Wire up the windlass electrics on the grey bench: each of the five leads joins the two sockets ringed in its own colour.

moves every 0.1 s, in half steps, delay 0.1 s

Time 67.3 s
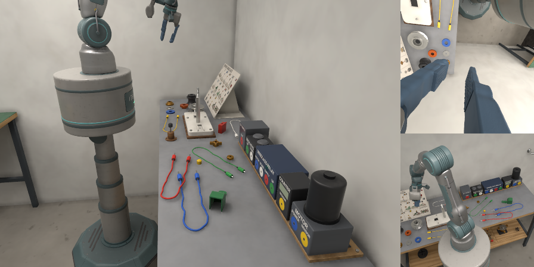C523 R451528643470592524405469501034e404415586

R496518498e500524500
R496522496e498528498
R498528496e500532500
R498536496e502538500
R498540498e502542502
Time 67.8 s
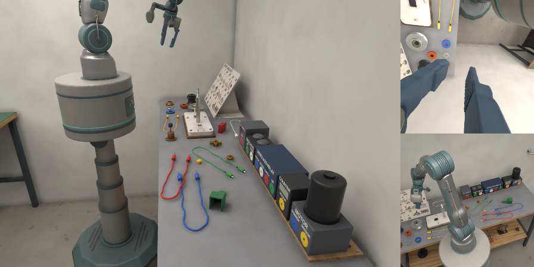C523 R451535643470592524405469500034e404421586

R498546498e504544502
R498552498e506544503
R498548498e506544503
R498538498e500542500
R496538496e500542500
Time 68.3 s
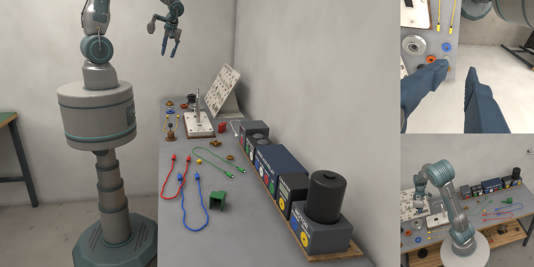C523 R451549644470592524405469500034e405433586

R496538496e500542500
R498540498e502542500
R498536498e500542500
R498538498e500542500
R498540498e502542500
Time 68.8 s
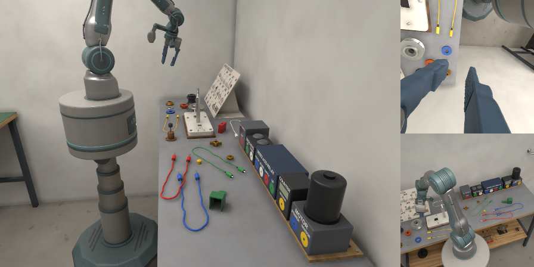C523 R451560643470592524405469501034e405444586

R498540498e502542500
R498540498e502542500
R498538496e500542500
R498540496e502542500
R498540498e502542500
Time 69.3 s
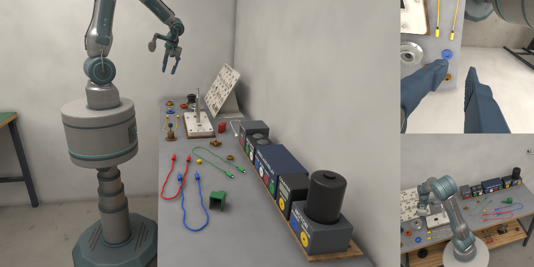C523 R451572643470592524405469500034e405456586

R498538498e500542500
R498540498e500542500
R498540498e500542500
R498540498e502542502
R498538498e502540500
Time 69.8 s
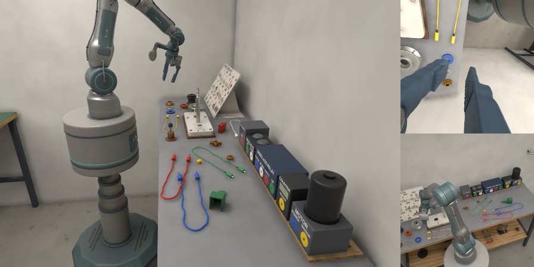C523 R451583643470592524405469501034e405468586

R498538498e500540500
R498536498e500542500
R498538498e500542500
R498540498e502542500
R498538498e500542500
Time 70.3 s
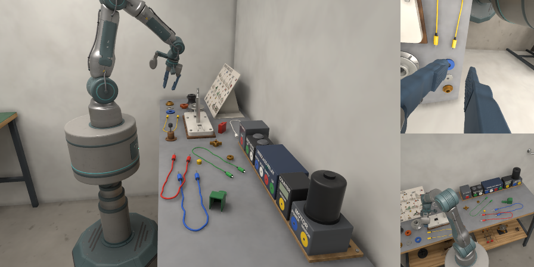C523 R451594643470592524405469501034e405479586

R498538498e500542500
R498538496e500542500
R498542496e502542502
R498540498e502542502
R498538498e500542500
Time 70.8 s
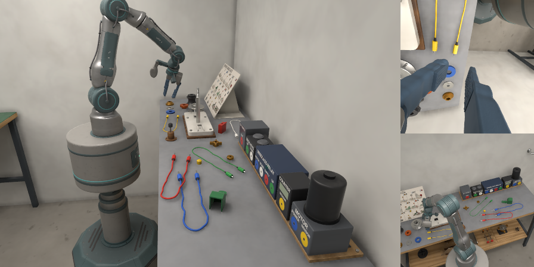C523 R451606643470592524405469500034e405490586

R498540498e500542500
R498540498e500542500
R498538498e500542500
R498538498e500542500
R498540498e502542500
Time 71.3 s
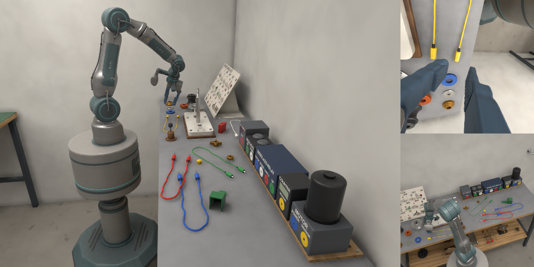C523 R451617643470592524405469501034e405502586

R498538498e500542500
R498532498e498540498
R498524498e496536496
R498518498e498526498
R498512498e500516500
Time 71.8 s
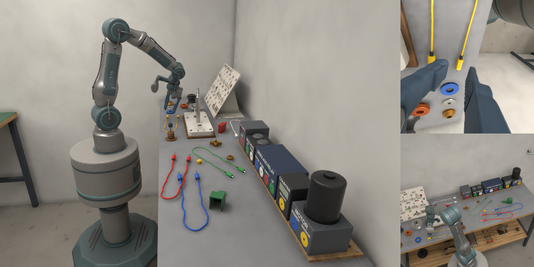C523 R451627643470592524405469501034e404513586

R500506500
hold
hold
hold
R496508500500500500496
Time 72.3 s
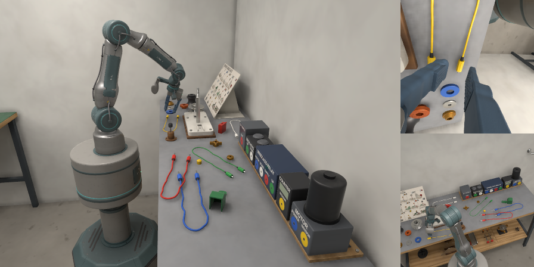C523 R451628644470592524405469501034e404515586

R494518505500500500487
R491530509
R489538511
R491538509502498498500
R493532507
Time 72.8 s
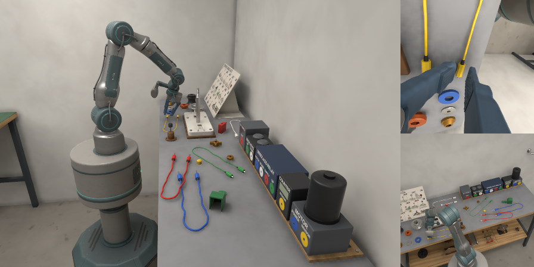C523 R449636646470592524405469500021e407516589

R492524503
R496516500
R500508498
R500506498
hold
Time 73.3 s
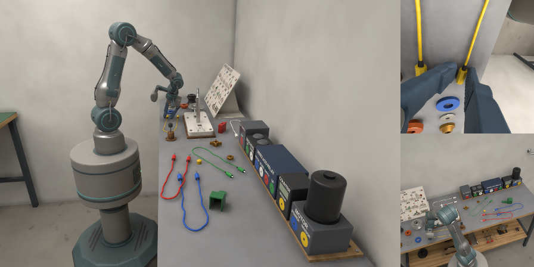C523 R449641647471592525405470499020e410517591

R498504498500500502488
hold
hold
hold
hold
R498502498500500500496
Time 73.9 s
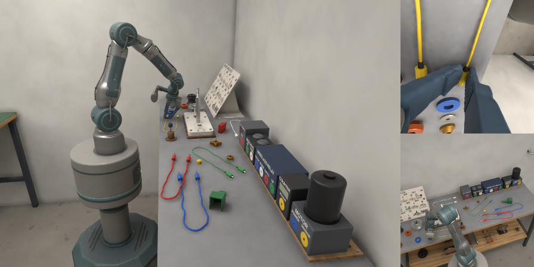C523 R449641647470592525405469500011e411517591

R498502498500500500504
hold
hold
hold
hold
R500484498
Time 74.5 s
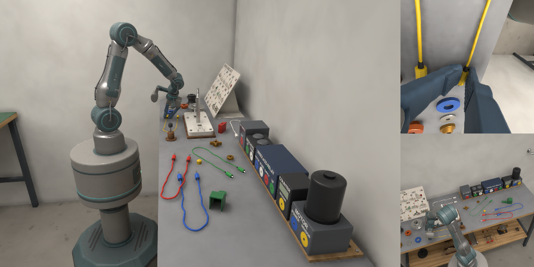C523 R449641647470592524405469500011e411517591

R500464498500502498500
R506438496500506498500
R511418493500512500500
R521402490500520502500
R529392488500524500500
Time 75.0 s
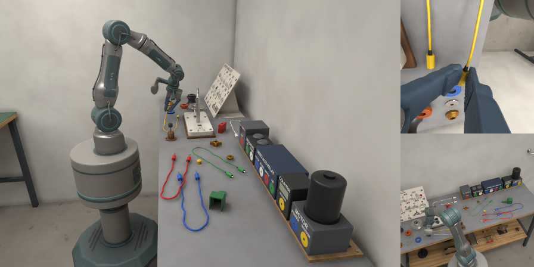C523 R451627646472592526405470506011e404515586

R534388488500530500500
R536388488500532500500
R540390486500534500500
R540390486500534500500
R541390484500536500500
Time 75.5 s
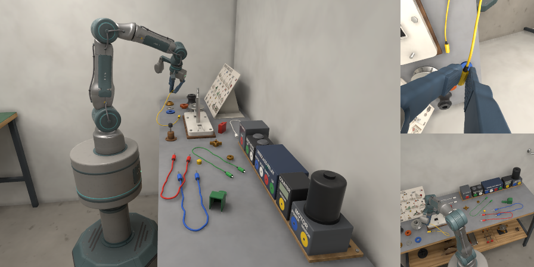C523 R461597643481592533411469534011e393513578

R542390485500536500500
R540390485500536500500
R541390486500536500500
R541390484500536500500
R542390483500536500500
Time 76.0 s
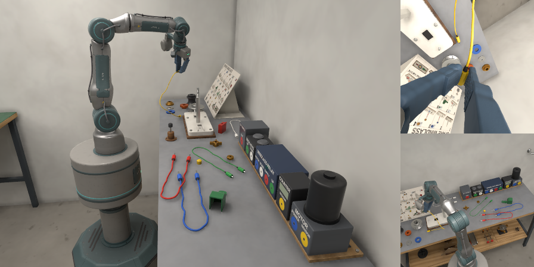C523 R473567639493592538427469562011e390512576

R542390484500536500500
R541390484501534498500
R540394484501534498500
R539398486500534500500
R533412488500528500500
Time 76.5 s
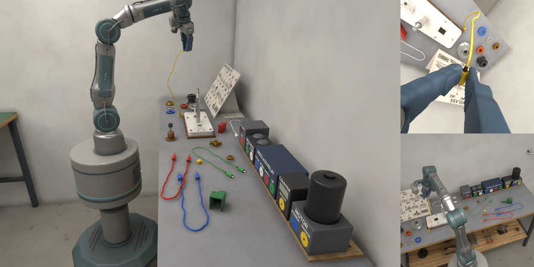C523 R484538634506592538451469582011e397513578

R526428490500522500500
R520446493500518500500
R513464494500512500500
R505482497501506498500
hold
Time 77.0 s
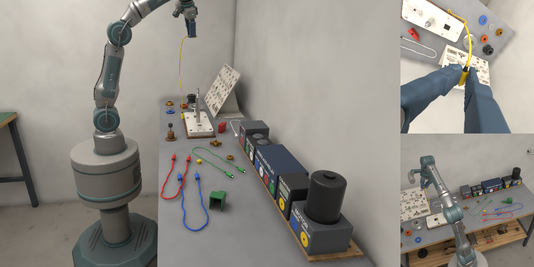C523 R490523632512592536466470589011e408515582

hold
hold
hold
R499498498
hold
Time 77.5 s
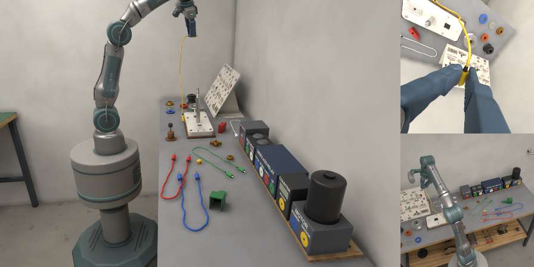C523 R490523632513592536466470589011e408515582

hold
hold
hold
hold
hold
